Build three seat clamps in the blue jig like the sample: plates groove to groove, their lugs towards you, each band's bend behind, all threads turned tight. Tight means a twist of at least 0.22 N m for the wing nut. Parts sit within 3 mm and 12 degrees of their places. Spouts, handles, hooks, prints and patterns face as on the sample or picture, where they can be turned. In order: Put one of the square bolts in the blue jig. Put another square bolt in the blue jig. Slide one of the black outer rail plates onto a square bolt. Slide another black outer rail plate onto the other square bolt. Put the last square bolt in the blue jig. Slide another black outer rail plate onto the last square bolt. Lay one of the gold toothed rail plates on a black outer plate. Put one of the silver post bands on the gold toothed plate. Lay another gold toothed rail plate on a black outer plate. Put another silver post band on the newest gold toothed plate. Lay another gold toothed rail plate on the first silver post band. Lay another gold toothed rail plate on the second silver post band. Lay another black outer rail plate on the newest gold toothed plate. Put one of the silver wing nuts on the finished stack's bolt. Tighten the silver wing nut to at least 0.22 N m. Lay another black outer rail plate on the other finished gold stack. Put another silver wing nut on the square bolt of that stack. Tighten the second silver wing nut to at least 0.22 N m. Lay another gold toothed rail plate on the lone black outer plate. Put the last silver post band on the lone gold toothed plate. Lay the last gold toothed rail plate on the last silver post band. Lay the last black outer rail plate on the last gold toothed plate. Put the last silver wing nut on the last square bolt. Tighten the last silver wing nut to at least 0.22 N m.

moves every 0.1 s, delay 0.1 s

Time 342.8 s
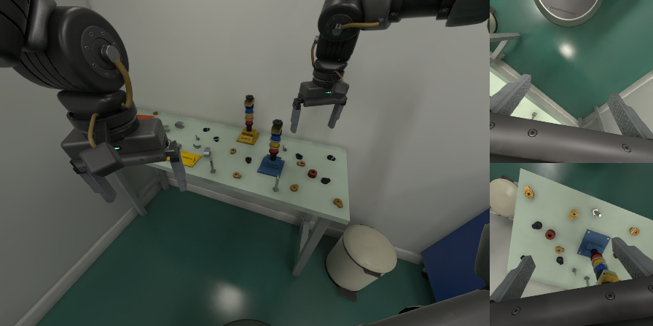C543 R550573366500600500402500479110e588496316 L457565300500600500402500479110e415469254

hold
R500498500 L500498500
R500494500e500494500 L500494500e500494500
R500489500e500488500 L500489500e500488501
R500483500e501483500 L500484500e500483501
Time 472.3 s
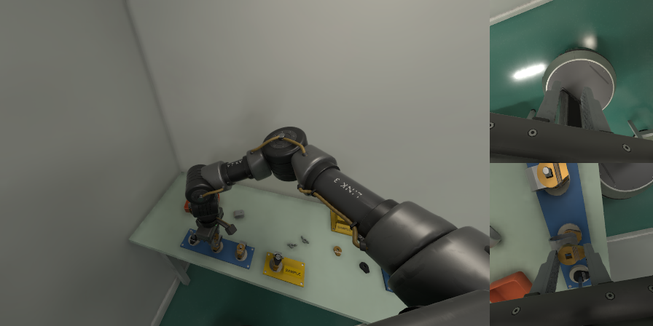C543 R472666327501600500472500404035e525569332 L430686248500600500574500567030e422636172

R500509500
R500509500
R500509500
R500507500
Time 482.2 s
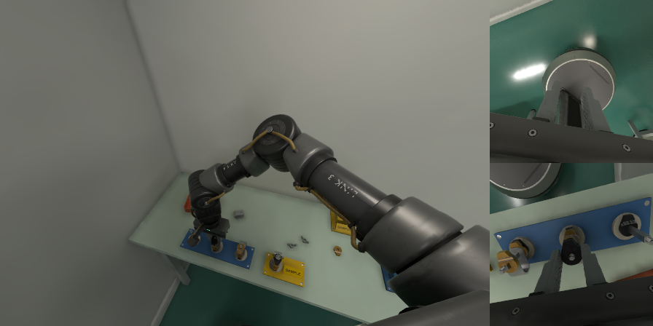C543 R472669327500600500404500528028e520561330 L430686248500600500574500567030e422636172

hold
hold
hold
R500500500500500500515
hold
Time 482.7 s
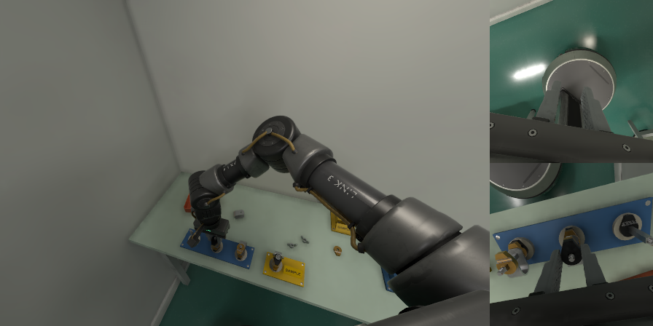C543 R472670327500600500404500528028e520561330 L430686248500600500574500567030e422636172

hold
hold
R501494500500501500496
R502484500
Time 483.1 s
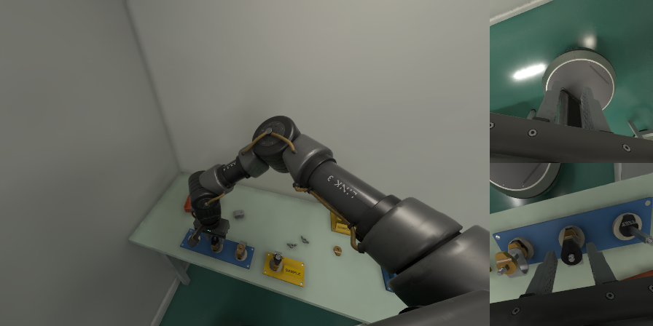C543 R472670327500600500404500528043e520561330 L430686248500600500574500567030e422636172

R512480500500505500500
R529485500500510500500
R544493502500514500500
R555499502499517500500
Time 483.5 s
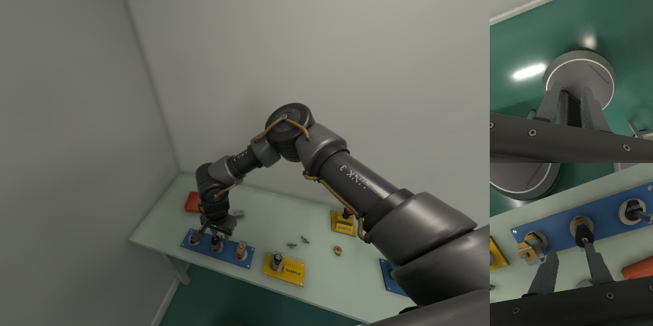C543 R481663328500600500408500539039e527556334 L430686248500600500574500567030e422636172

R559503502499519500500
R560505501500519500500
R560505501500519500500
R560504501500519499500e563511503
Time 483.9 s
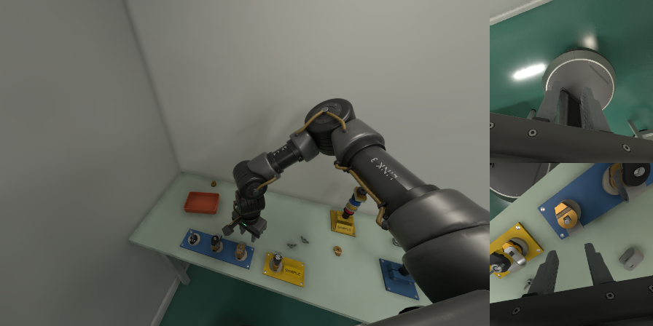C543 R510664329499600500425500566039e557556341 L430686248500600500574500567030e422636172

R559505501500519499500
R560506502500519500500
R557510501500518500500
R550516501500517500500e555519485
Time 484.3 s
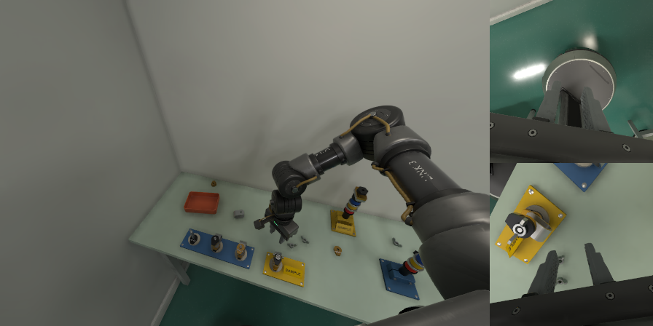C543 R533666329499600500444500583039e578559339 L430685248500600500574500567030e422636171

R538522501500515499500e540524486
R522526501500511499500
R508521501500506500500
R501509500500503500500
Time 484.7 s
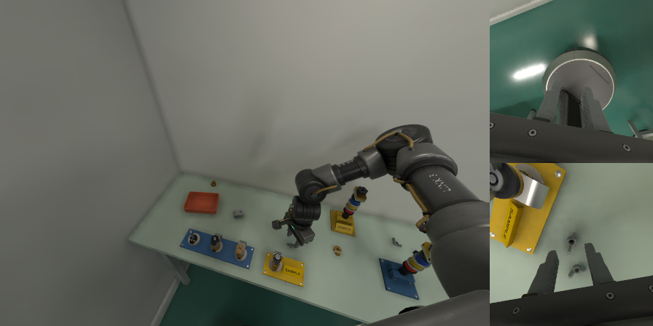C543 R547676330500600500461500592039e595568334 L429685248500600500574500567030e421636172

hold
hold
R500500500
R500506500
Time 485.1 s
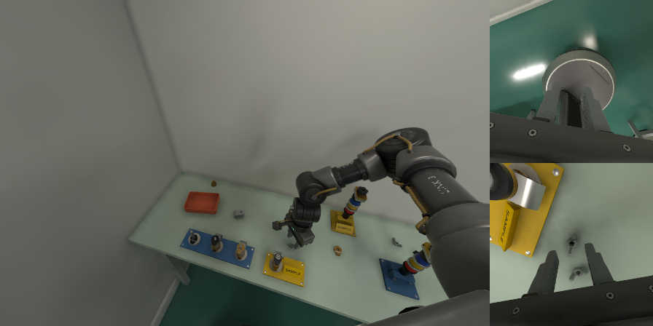C543 R547677330500600500463500593039e596570334 L430685248500600500574500567030e422636172

R500517500
R500522500500499500500
R500519500
R500512500500500500462
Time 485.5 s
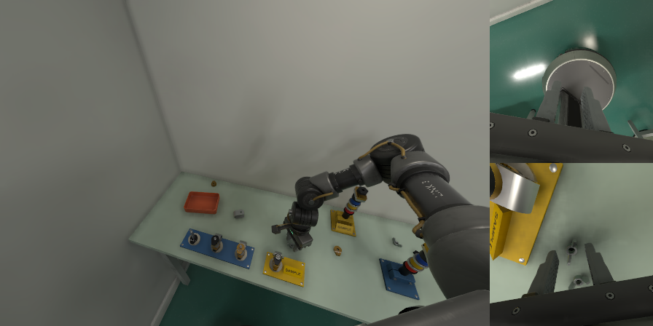C543 R547684330500600500462500593039e594574333 L430685248500600500574500567030e422636172

R500505500
hold
hold
hold
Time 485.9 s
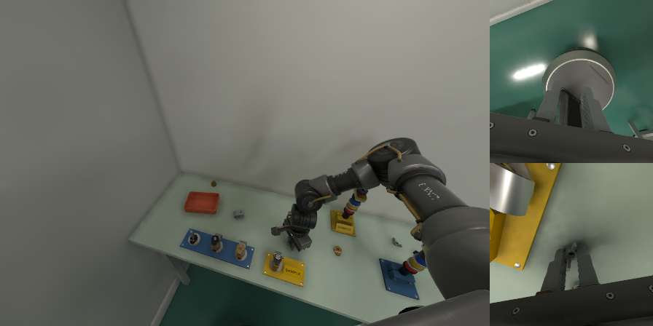C543 R547686330500600500462500593016e594577333 L430685248500600500574500567030e422636172

hold
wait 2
R498487500500499500500
R494473500500498500500
R480468499500497500500
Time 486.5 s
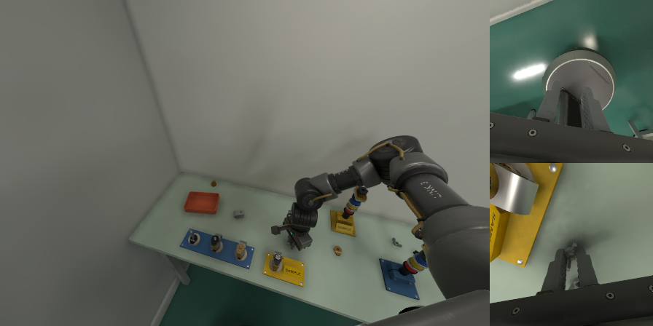C543 R546683330500600500461500592016e594575333 L430685248500600500574500567030e422636172

R465469499500495500500
R451475499500494500500
R444482499500494499500e445489513
R441485499500494499500e441490510
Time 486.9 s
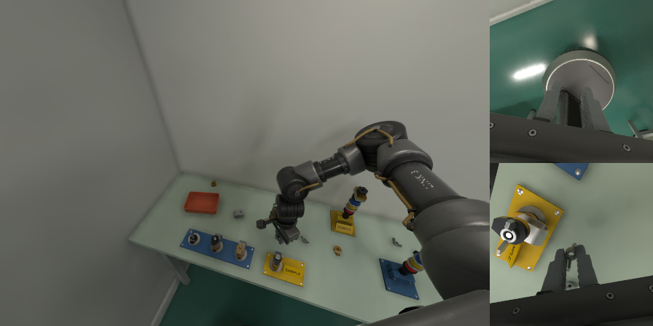C543 R530671329500600500455500589016e583568338 L430685248500600500574500567030e422636172

R441487499500493500500e443492505
R440487498500493501500e444493501
R442487499500494500500
R441487499500494500500
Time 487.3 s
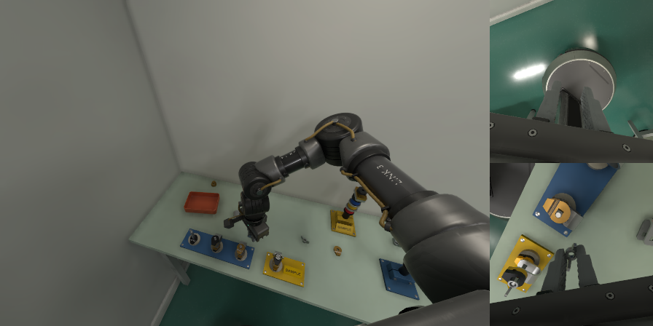C543 R504665329500600500446500584016e557564340 L430685248500600500574500567030e422636172

R443489499500494500500
R445492499500494501500
R452496499501494501500
R468505499
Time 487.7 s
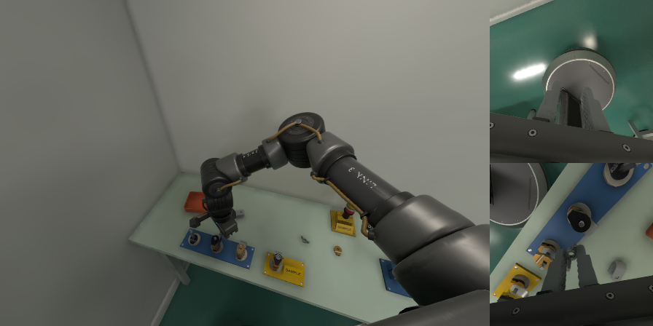C543 R479661328500600499438501579016e534562336 L430685248500600500574500567030e422636172

R484512499500498500500
R494510500
hold
hold
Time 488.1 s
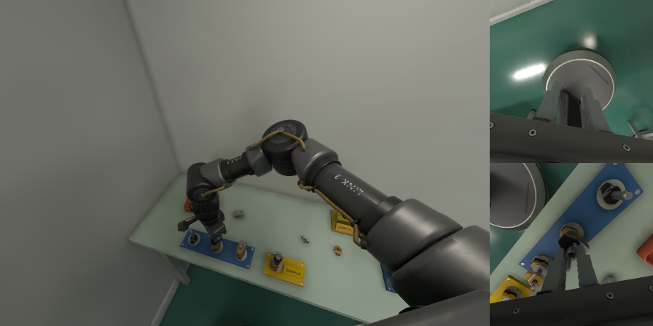C543 R472664328500600500436501577016e525564332 L430685248500600500574500567030e422636172

hold
R500501500
R501502500500500501500
R501504500
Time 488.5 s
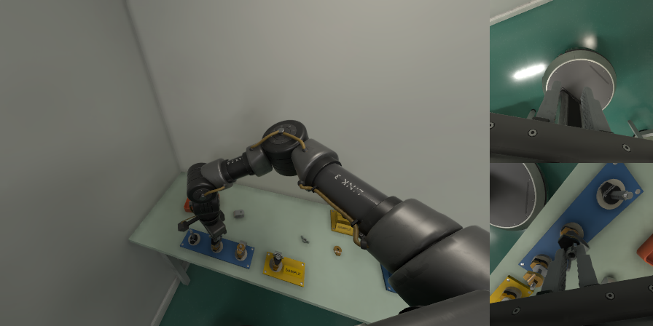C543 R472664328500600500436500577016e525565332 L430685248500600500574500567030e422636172

R500504500
R500504500
R500503500
hold
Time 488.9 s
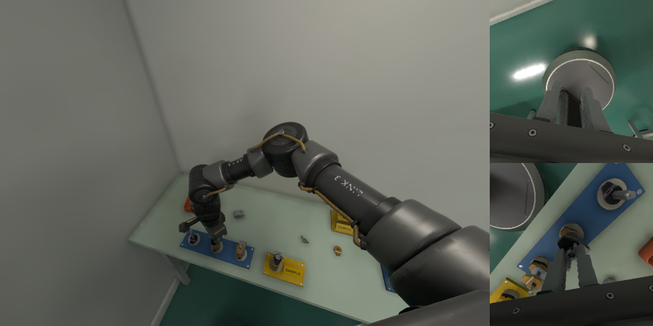C543 R472666328499600500436500577016e525566332 L430685248500600500574500567030e422636172

hold
R500501500500523500500
R500501500500546500500
R500501500499554500500
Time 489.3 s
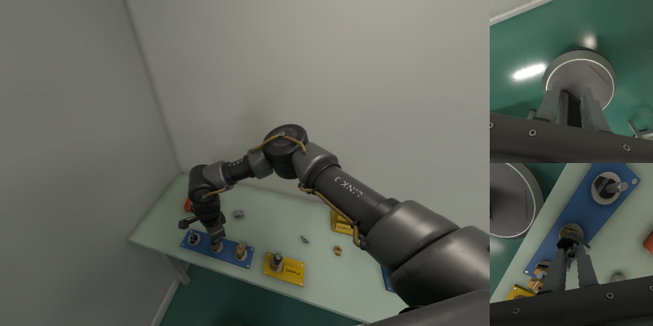C543 R472666328500600500456500590016e526567332 L430685248500600500574500567030e422636172

R500501500499554501500
R500501500500555500500e505512499
R500501500500556500500e500505499
R500501500500555500500e499499500
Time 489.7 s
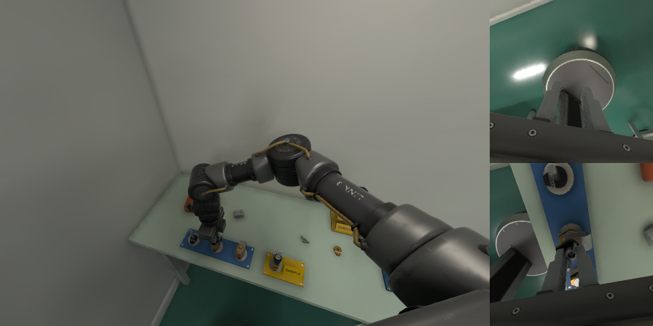C543 R472666328499600500537500593016e528573332 L430686248500600500574500567030e422636172

R500501500500554500500e500500500
R500501500500554500500e500498500
R500501500500555500500e498500499
R501501500500554500500e499499500
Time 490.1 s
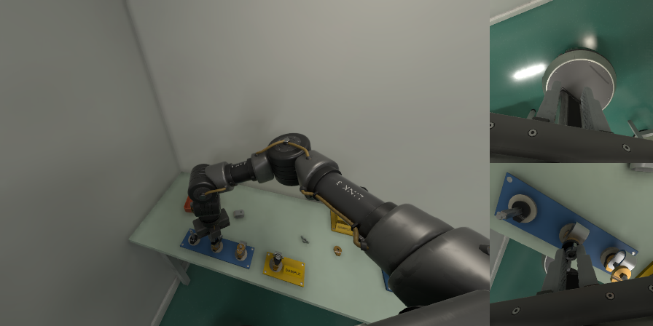C543 R472666328499600501593500536016e528573332 L430685248500600500574500567030e422636172

R501501500500555500500e499499500
R500501500500555500500e498503499
R500501500500554500500e499502499
R501501500500554500500e498502499
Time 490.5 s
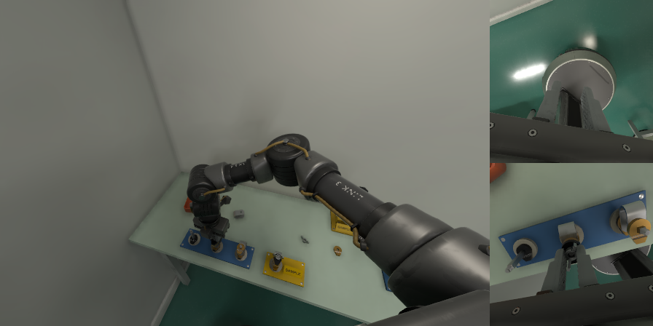C543 R472666328500600501590500456016e528573332 L430685248500600500574500567030e422636172

R501501500500554500500e500498500
R500501500500555500500e500499500
R500501500500555500500e500499500
R500501500500555500500e500498500
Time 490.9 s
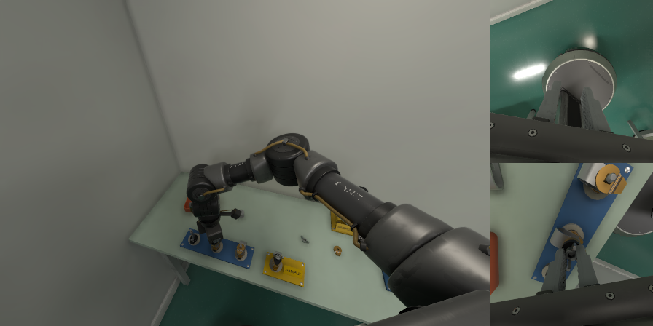C543 R472666328500600501528501404016e527573332 L430685248500600500574500567030e422636172

R501501500500555500500e501501500
R501501500500555500500e501499500
R501501500500554500500
R501501500500555500500
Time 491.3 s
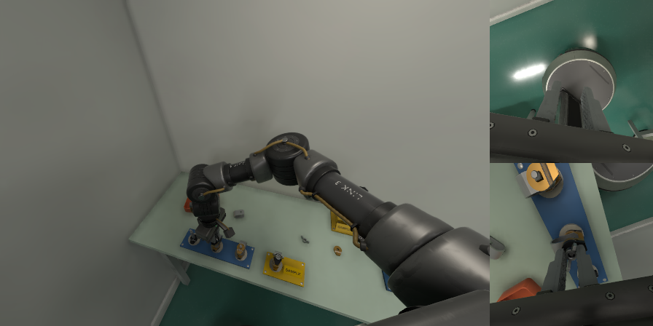C543 R473666328501600500448500415016e527572332 L430685248500600500574500567030e422636172

R501501500500551500500e504511499
R500501500500532500500
R500501500500510500500
hold
